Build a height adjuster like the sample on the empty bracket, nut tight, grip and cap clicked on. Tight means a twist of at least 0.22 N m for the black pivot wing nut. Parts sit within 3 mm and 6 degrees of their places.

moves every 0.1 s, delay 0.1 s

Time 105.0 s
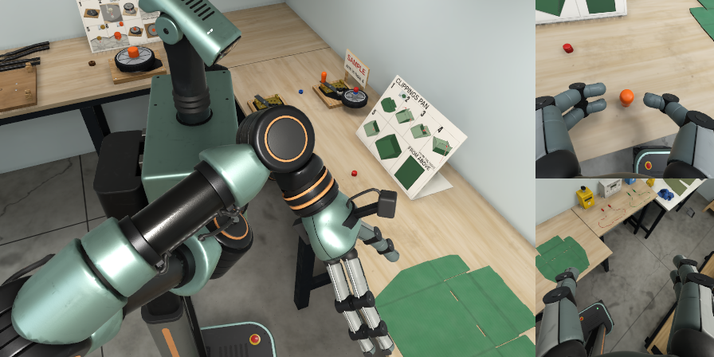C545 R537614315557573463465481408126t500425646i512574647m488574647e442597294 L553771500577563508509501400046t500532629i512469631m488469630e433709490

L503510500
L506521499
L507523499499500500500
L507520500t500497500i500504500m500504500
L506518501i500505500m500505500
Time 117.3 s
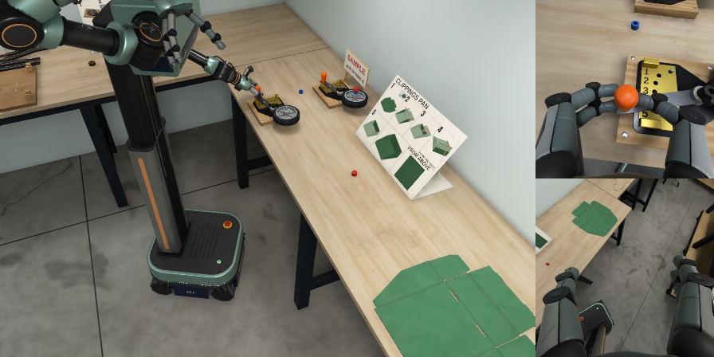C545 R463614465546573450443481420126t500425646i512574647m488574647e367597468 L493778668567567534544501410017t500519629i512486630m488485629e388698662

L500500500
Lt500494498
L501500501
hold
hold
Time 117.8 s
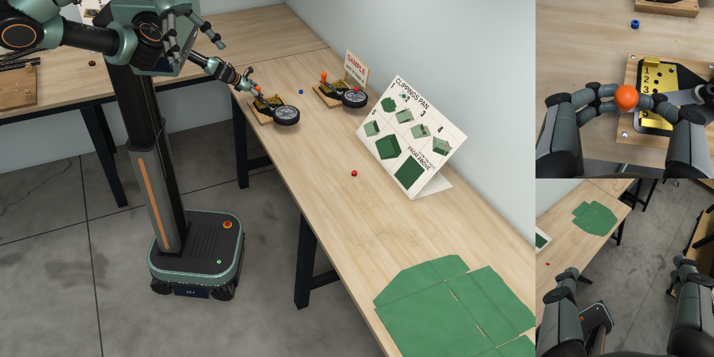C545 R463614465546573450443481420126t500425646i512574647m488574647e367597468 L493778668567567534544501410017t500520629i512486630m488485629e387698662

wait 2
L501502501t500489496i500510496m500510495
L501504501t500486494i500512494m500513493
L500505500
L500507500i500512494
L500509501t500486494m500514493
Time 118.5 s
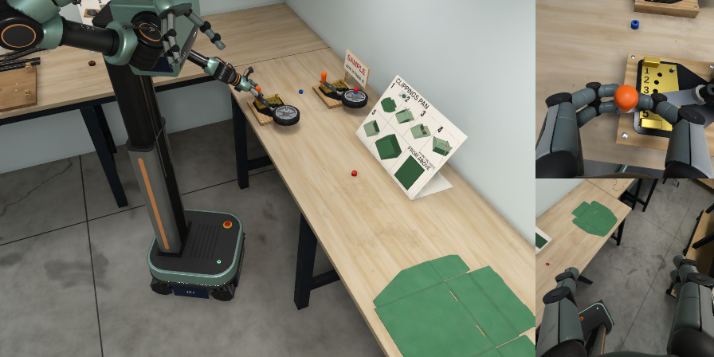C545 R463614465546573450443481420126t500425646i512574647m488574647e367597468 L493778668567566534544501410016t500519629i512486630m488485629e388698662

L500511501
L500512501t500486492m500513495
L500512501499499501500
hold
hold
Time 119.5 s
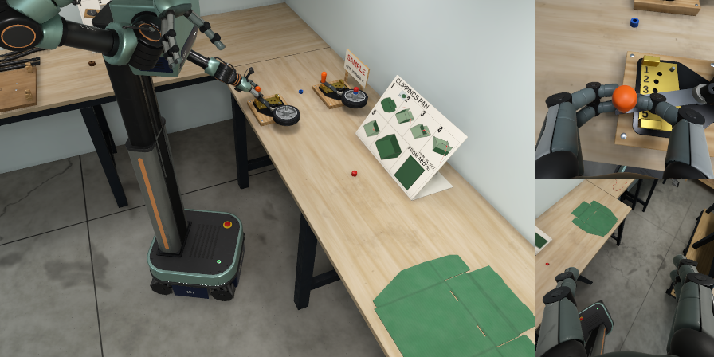C545 R463614465546573450443481420126t500425646i512574647m488574647e367597468 L493779668566567533544501410015t500517627i512486630m488484630e388699662

hold
hold
hold
Lt500493496i500506496m500507497
L500497501t500500499i500501500m500501500
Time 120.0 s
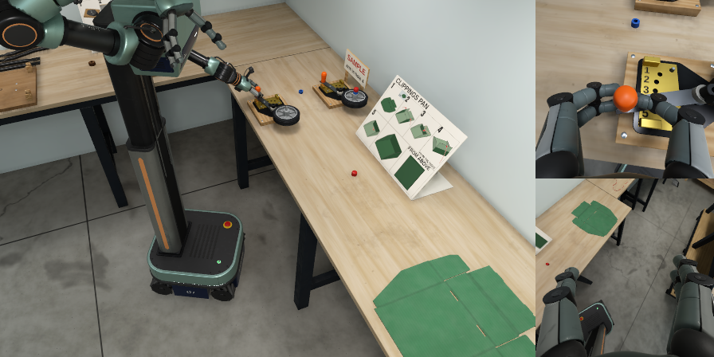C545 R464614465546573450443481420126t500425646i512574647m488574647e366597468 L493778668566567534544501410015t500518628i512487631m488485630e388698662

Lt500501500i500499500m500499500
Lt500502500i500497500m500497500
Lt500503500i500496499m500496500
Lt500507500i500489499m500492500
L500499500t500515502i500484499m500487500
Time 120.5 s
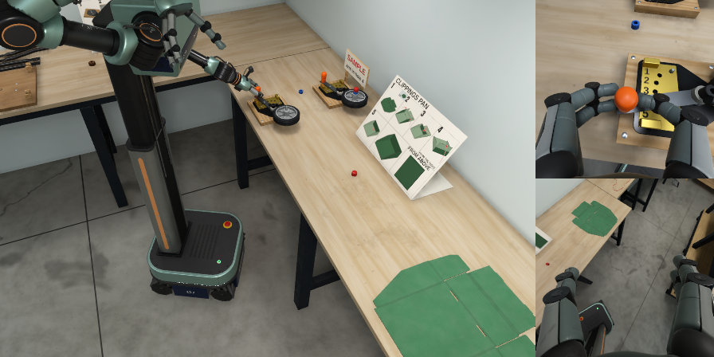C545 R463614465546573450443481420126t500425646i512574647m488574647e367597468 L493777668566567534544501410022t500522629i512484632m488482631e387698662

L500496500t500502501i500496500m500498500
L500488500t500501500i500497499m500497499
L500480500t500497499
L503478502500500501500m500498500
L509481504499500504500i500499500
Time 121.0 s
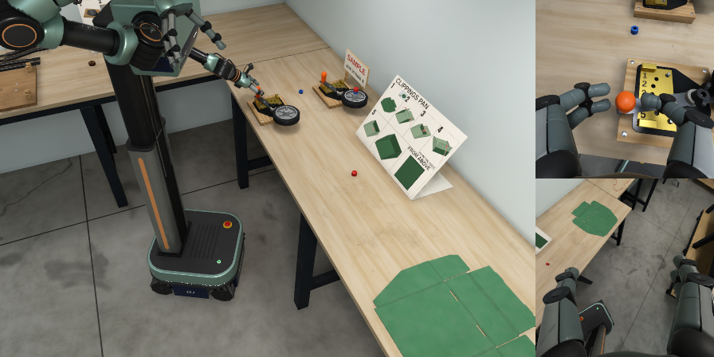C545 R463614465546573450443481420126t500425646i512574647m488574647e367597468 L493771668566567533544501410038t500529629i512474630m488474630e387694667

L519489508498501508500
L529496511496502512500
L539504515495503517500
L545509518494503520500
L549510520493504522500
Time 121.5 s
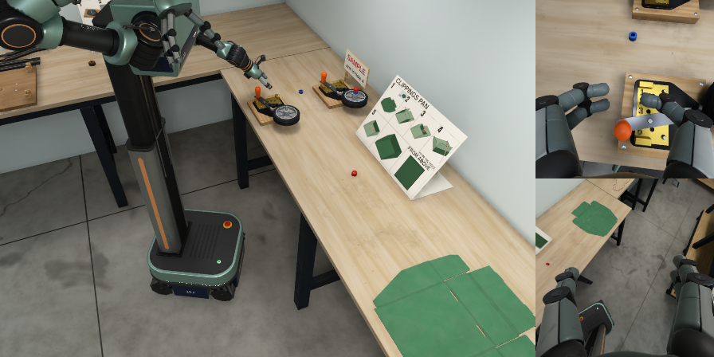C545 R463614465546573450443481420126t500425646i512574647m488574647e367597468 L507769674551581527541505409038t500528629i512473630m488473631e409697682

L549510519492504522500
L547509518492504520500
L544508516493504518500
L539507514494503516500
L533506511494503513500
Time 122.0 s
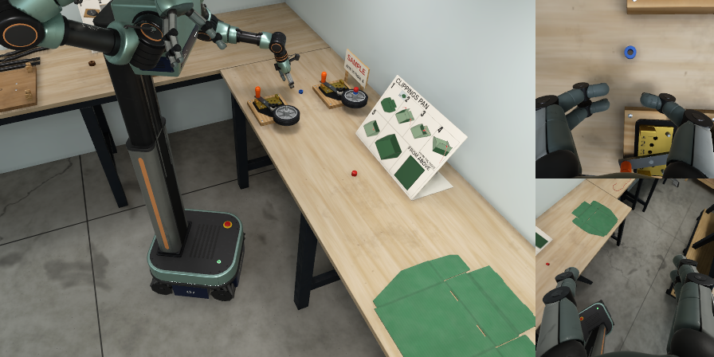C545 R464614465546573450443481420126t500425646i512574647m488574647e367597468 L532775684518598512532506405038t500528629i512473630m488473631e447704676

L529506510495503511500
L522508509496502509500
L515510507497502507500
L506509503499501504500
L499506501
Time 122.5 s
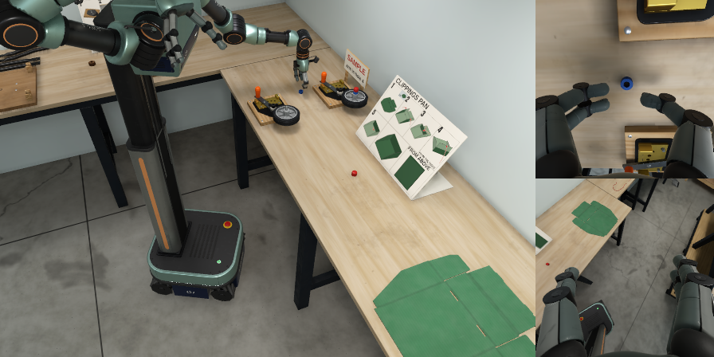C545 R464614465546573450443481420126t500425646i512574647m488574647e367597468 L544780688501600503527503404038t500528629i512473630m488473631e469700669

L497503500
L498501500
L499500500500500500500
hold
hold
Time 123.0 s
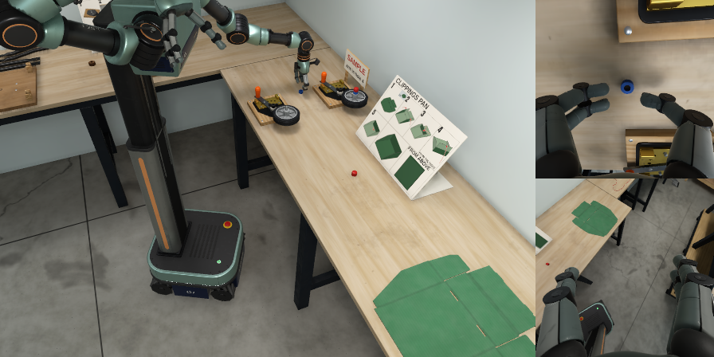C545 R463614465546573450443481420126t500425646i512574647m488574647e367597468 L544782688500600504527504404038t500528629i512473630m488473631e471699667

L499499500
L498500500
L498507498
L498515497t500496500i500503500m500503500
L498518497t500494500i500505500m500505500
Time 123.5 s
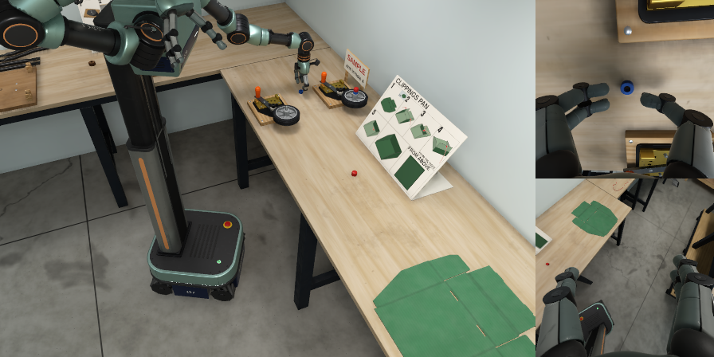C545 R464614465546573450443481420126t500425646i512574647m488574647e366597468 L544784687499600503527503404038t500528629i512473630m488473631e472699666

L498517499m500505500
L500512499i500505500m500505500
L499506500t500498500i500505500m500505500
L499502501500500500500t500498500i500505500m500505500
Lt500497500i500505500m500505500
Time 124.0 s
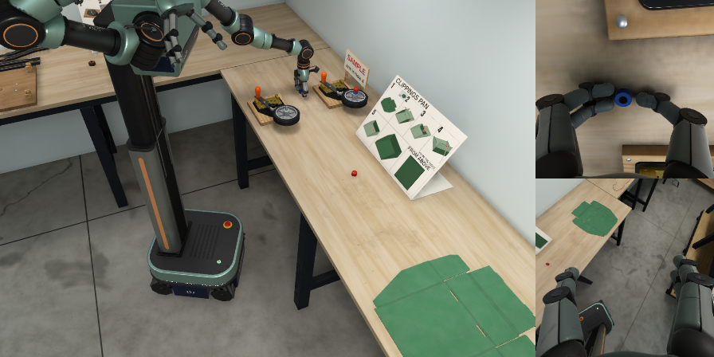C545 R464614465546573450443481420126t500425646i512574647m488574647e366597468 L544791687499600504527504404025t500522629i512481630m488481631e476698663

Lt500497500i500505500m500505500
L499499500t500496500i500505500m500505500
Lt500496500i500505500m500505500
Lt500499500i500505500m500502500
Li500501500
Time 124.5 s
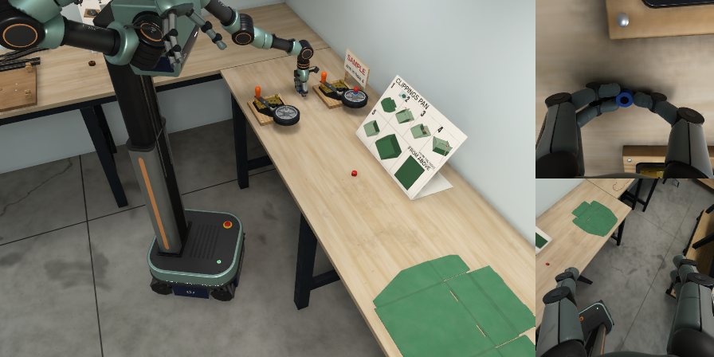C545 R464614465546573450443481420126t500425646i512574647m488574647e367597468 L544791687499600503527504404014t500518630i512487631m488487631e476698663

Lt500498498i500501499m500503498
Lt500495497i500502498m500504497
Lm500504498
L499494500i500503498m500505498
L499487500i500504499
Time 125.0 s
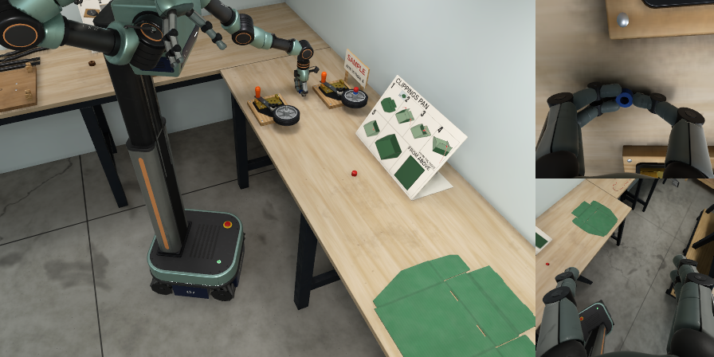C545 R464614465546573450443481420126t500425646i512574647m488574647e367597468 L544791687499600503527504404013t500517628i512488630m488487630e476698663

L499480501t500495499
L499474500
L497465495499501500500i500504498
L495460489500502500500t500495498m500506497
L492463478500503500500t500494497i500505497m500507497
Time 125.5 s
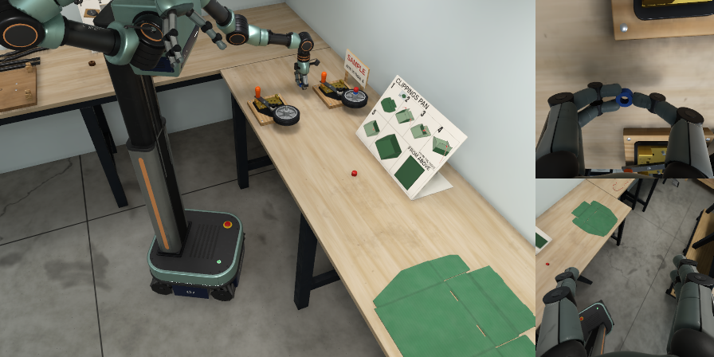C545 R464614465546573450443481420126t500425646i512574647m488574647e366597468 L544779686500600503526503403013t500517629i512488631m488487631e469700668

L488470468500505500500
L485479458501506501500
L484487453501507501500
L484490450500508500500
L484492450501508500500
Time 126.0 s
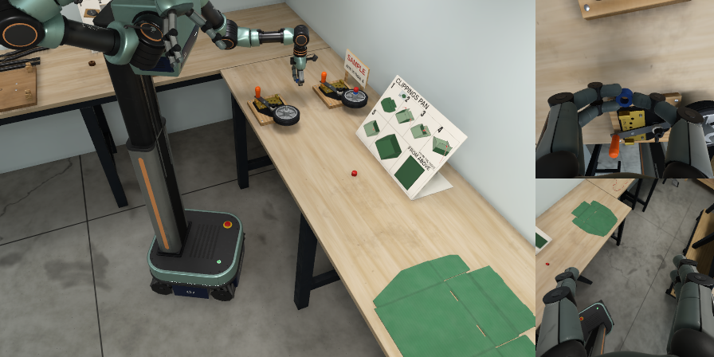C545 R464614465546573450443481420126t500425646i512574647m488574647e367597468 L536765665500600505515505401012t500517629i512488631m488487631e456708664

L483492450501508501500
L483492451501507501500
L483493452501507501500
L483493452501508501500
L485494455501507500500
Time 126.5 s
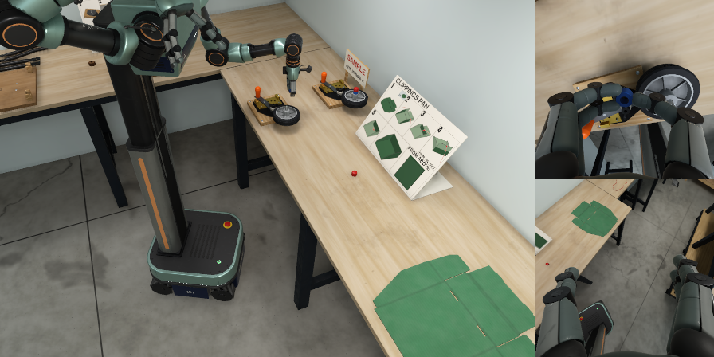C545 R464614465546573450443481420126t500425646i512574647m488574647e367597468 L527761638501600508500508400012t500517629i512488631m488487631e448716641

L487497462501506500500
L491502474500504500500
L495508487500502501500
L497507496
hold
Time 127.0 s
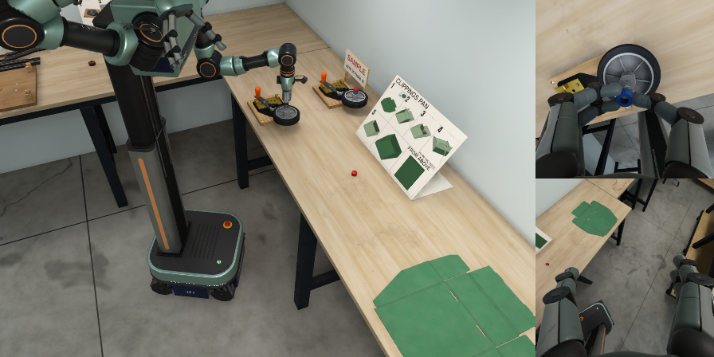C545 R463614464546573450443481420126t500425646i512574647m488574647e367597468 L522761623501600509492509401012t500517629i512488631m488487631e444717627

hold
hold
hold
hold
hold
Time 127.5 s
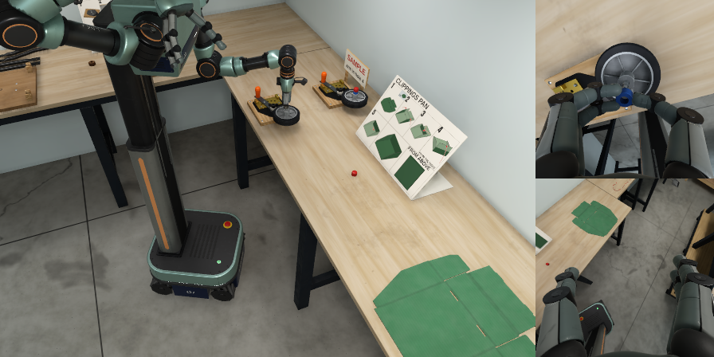C545 R464614465546573450443481420126t500425646i512574647m488574647e367597468 L522762623500600509492509401012t500517629i512488631m488487631e444717627

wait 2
L500500501
L500501501
L501503501
L501504502
L501504502
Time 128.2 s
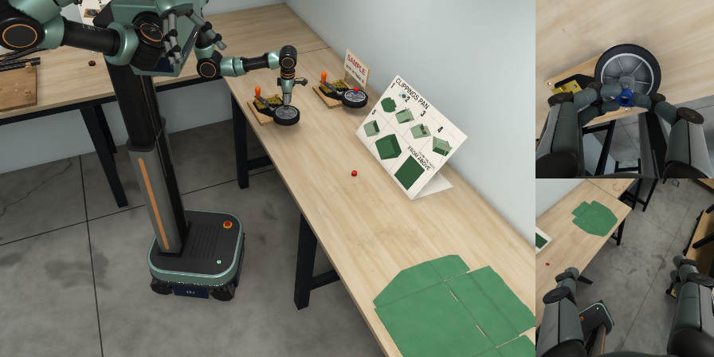C545 R464614464546573450443481420126t500425646i512574647m488574647e367597468 L523763623500600509492509401012t500517629i512488631m488487631e444717627

L500504501t500495498m500507496
L500504501
L499505501
L499505501
L499505501
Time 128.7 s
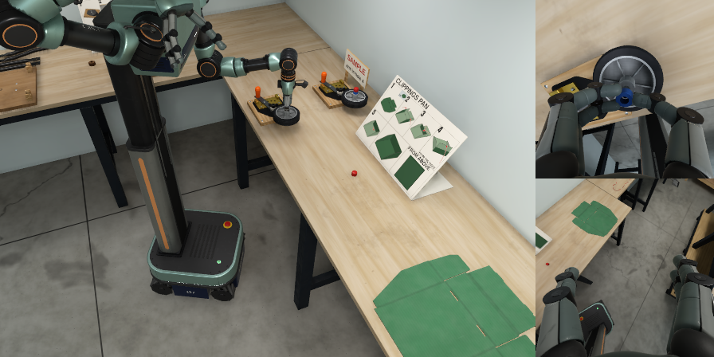C545 R464614465546573450443481420126t500425646i512574647m488574647e367597468 L523766623500600509492509401012t500517629i512488631m488487631e444717627

L499504501
L499504501
L499505501
L499505501
L499504500
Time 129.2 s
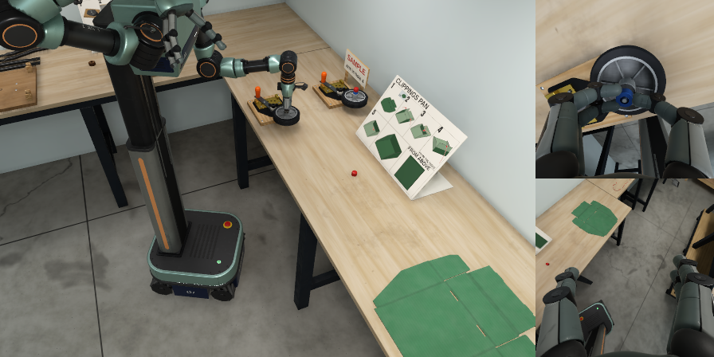C545 R464614465546573450443481420126t500425646i512574647m488574647e367597468 L523769623500600509492509401012t500517629i512488631m488487631e444717628

L499504500
L499504500
L499502500
hold
hold
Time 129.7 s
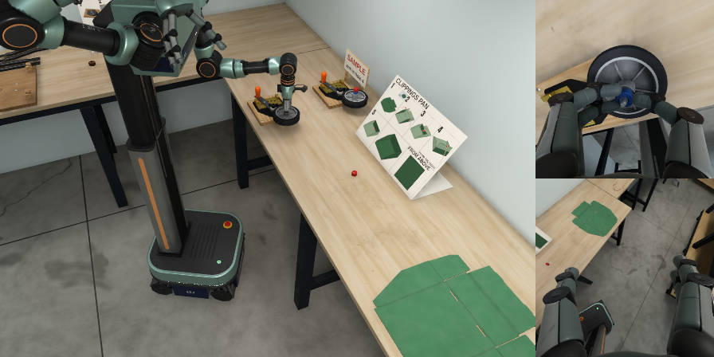C545 R464614465546573450443481420126t500425646i512574647m488574647e367597468 L523770623500600509492509401012t500517629i512488631m488487631e444717628

hold
Lt500496499i500504498m500505497
L499499501t500499499i500501499m500502499
Lt500501500i500499500m500499500
Lt500503500i500497500m500498500
Lt500504500i500496500m500496500
Lt500505501i500494500m500494500
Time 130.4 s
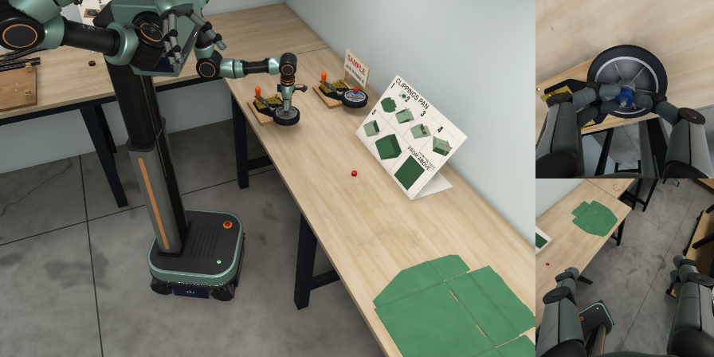C545 R464614464546573450443481420126t500425646i512574647m488574647e367597468 L523770623500600509492509401017t500520629i512486631m488485631e444717628

L499498501t500511500i500487500m500487500
L499496501t500507500i500489500
L500489500m500493499
L501484500
L505485500
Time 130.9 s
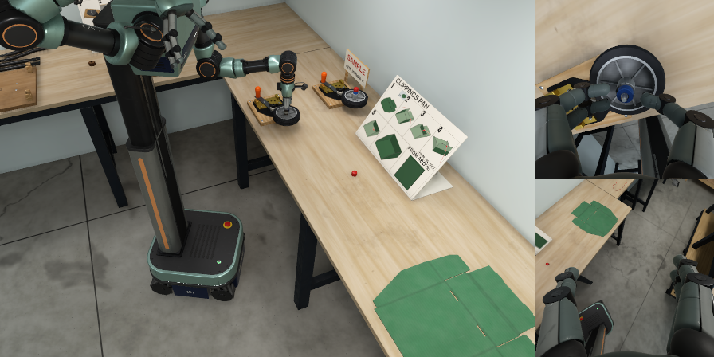C545 R464614465546573450443481420126t500425646i512574647m488574647e367597468 L523766623501600509492509401038t500528629i512473631m488473631e444717627

L510488500
L518493499
L524497498
L522499498
L516499499
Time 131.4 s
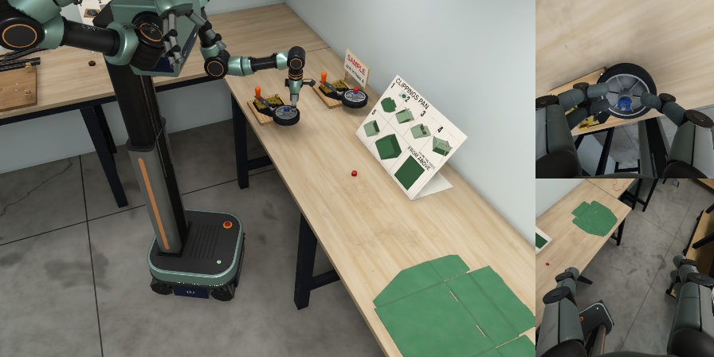C545 R464614465546573450443481420126t500425646i512574647m488574647e367597468 L533763621500600509492509401038t500528629i512473631m488473630e454715626

L508499500
hold
hold
hold
hold
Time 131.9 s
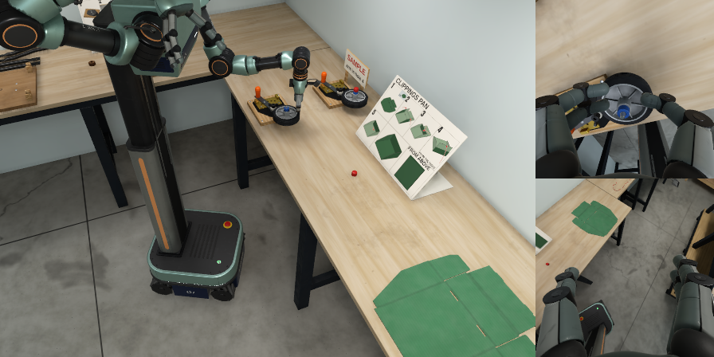C545 R463614465546573450443481420126t500425646i512574647m488574647e366597468 L535763621500600509492509401038t500528629i512473631m488473630e457714626

hold
B501497501
B505490505
B511479510
B518468514
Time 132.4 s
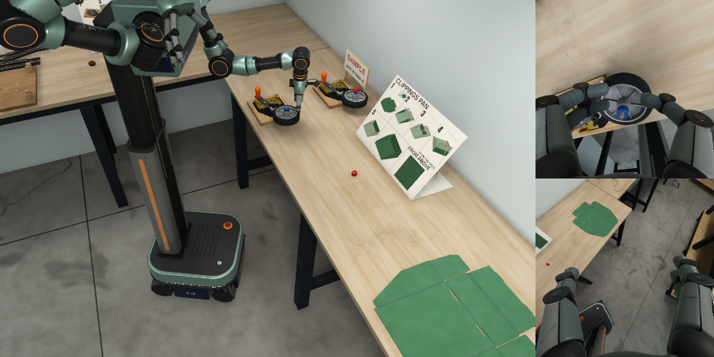C545 R466613463547573450444481419126t500425646i512574647m488574647e370597462 L535763620501600508494508401038t500528629i512473631m488473630e457714622

B523459518
B526452522
L502500497 B529446525
B530446525
B531445525
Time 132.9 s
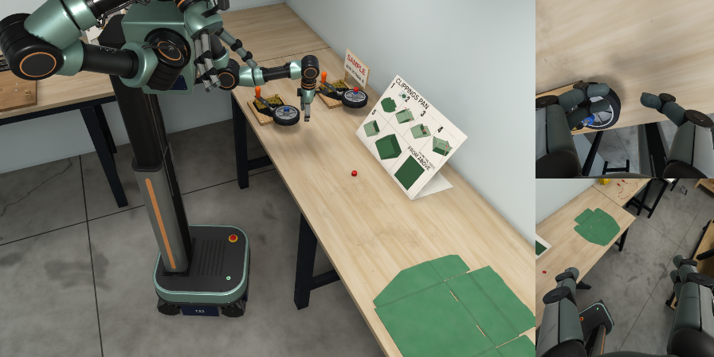C545 R489614438551573455451481415126t500425646i512574647m488574647e392597432 L544763601500600509502509400038t500528629i512473631m488473630e465714599

B529448524
B526452522
B523458519
B518467515
B513476511
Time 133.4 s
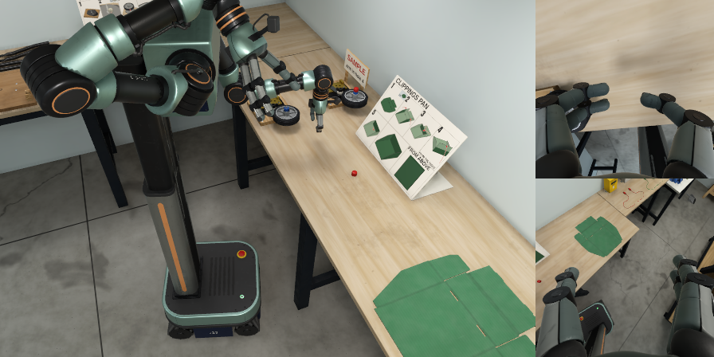C545 R509615419554574459457481411126t500425646i512574647m488574647e410597409 L553763586499600509509509401038t500528629i512473631m488473630e473714580

B507487506
B503494503
B503490505
B506478509
B511466513
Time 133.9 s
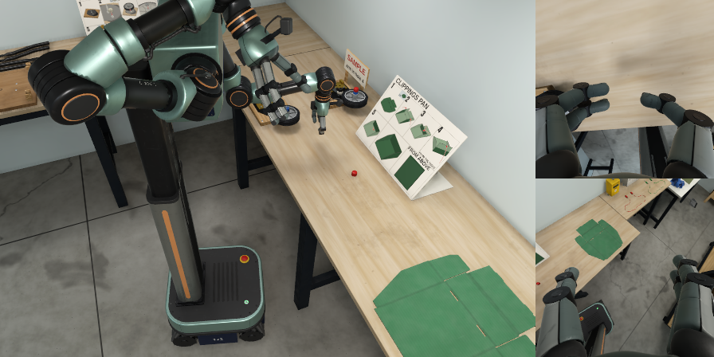C545 R514613417555572459460480411126t500425646i512574647m488574647e420597397 L553763584499600508512508401038t500528629i512473631m488473630e476714570

B514456517
B517447521
B519442523
B520439525
B520440525
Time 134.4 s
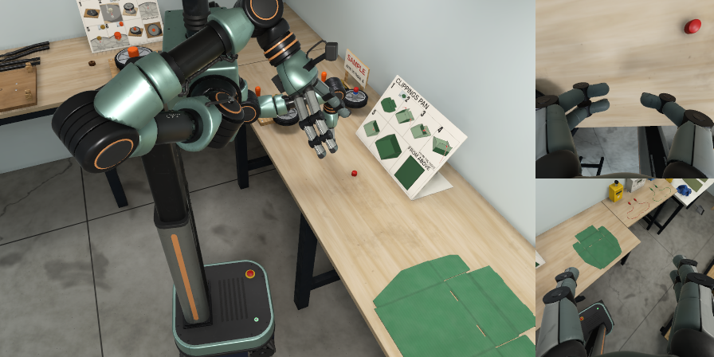C545 R536614391558573465467481407126t500425646i512574647m488574647e442597368 L561763562498600509520509402038t500528629i512473631m488473630e484714546

B519443523
B517448521
B515454519
B512462515
B508473511
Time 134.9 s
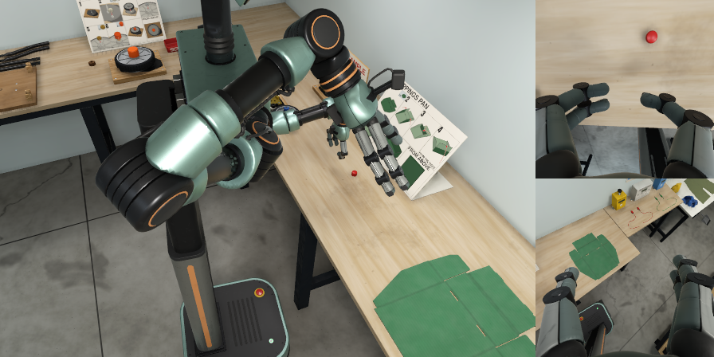C545 R555615374560573469474481405126t500425646i512574647m488574647e460597347 L568763546497600509527509404038t500528629i512473631m488473630e491714526

B504485506
hold
hold
hold
hold
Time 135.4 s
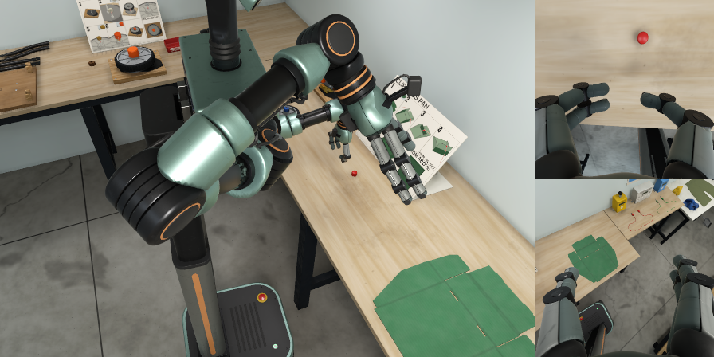C545 R558614372561573469475481405126t500425646i512574647m488574647e465596341 L568763544497600508529509405038t500528629i512473631m488473630e493714520

hold
hold
hold
hold
hold
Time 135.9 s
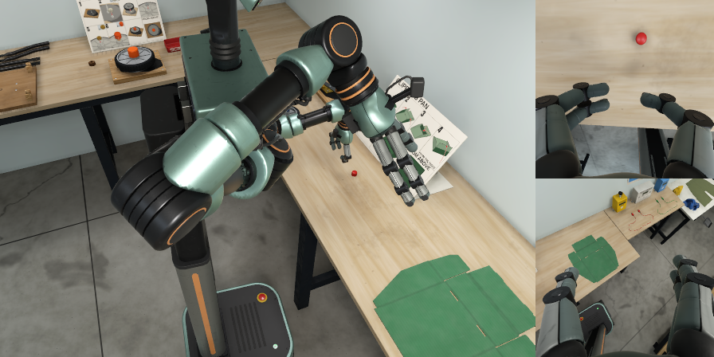C545 R559614371561573470475481405126t500425646i512574647m488574647e467597339 L569763543497600508528509405038t500528629i512473631m488473630e494714520

hold
L509507501499500500500
L521516500498501499500
L532524500498501499500
L537530500498501499500
